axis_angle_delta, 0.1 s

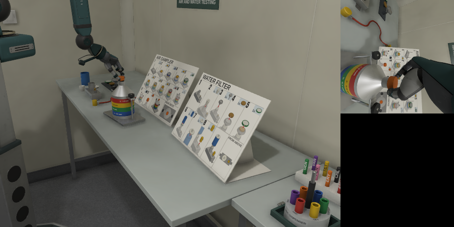R 440 -295 1060, 2 -58 -82, 100 2 0, 19, tips 15 21 124, 16 65 125, 6 45 63. Base. Camera -800 -1024 1412, 87 33 -36, 36 -93 0

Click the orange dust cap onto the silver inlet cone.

position: 0.1 -0.2 -0.1; gripper: 0.5; thumb: 0.1 2.1 -0.5; index: 0.3 -2.0 -0.7; middle: 0.0 0.0 0.1
base: 0.0 0.0 0.0
